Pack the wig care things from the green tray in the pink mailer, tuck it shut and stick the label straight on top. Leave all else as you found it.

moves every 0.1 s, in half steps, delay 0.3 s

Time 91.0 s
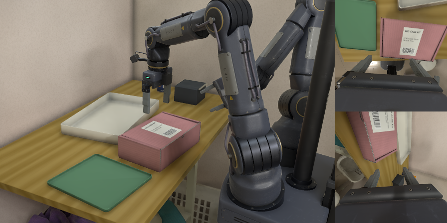C522 R542624578441558556450419531066e623532569 L496617540500600500552500585110e539533479

hold
hold
hold
hold
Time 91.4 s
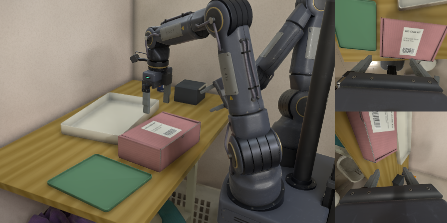C522 R542624578441558556450419531066e623532569 L496617540500600500552500585110e539533479

hold
hold
hold
hold
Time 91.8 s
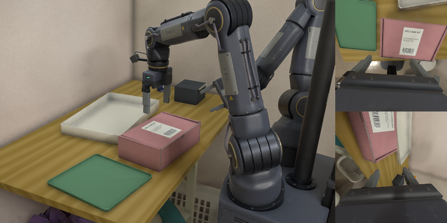C522 R542624578441558556450419531066e623532569 L496617540500600500552500585110e539533479

done
